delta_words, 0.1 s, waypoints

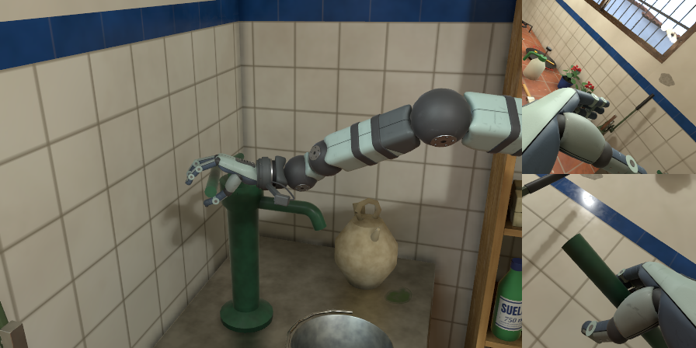R -127 376 898, -81 57 -12, -58 -81 8, 41, tips 13 10 105, 18 65 105, 4 64 105, -10 65 102. L 361 128 406, -67 -3 74, 74 -9 67, 81, tips 13 10 103, 18 -89 104, 3 -89 105, -11 -90 102. Camera 939, -1 36 93, 100 2 0

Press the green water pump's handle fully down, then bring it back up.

R left 4 down 4 tipaway 0 close 8t500504500i500495500m500495500r500495500 L right 1 up 1 near 1 tipaway 0
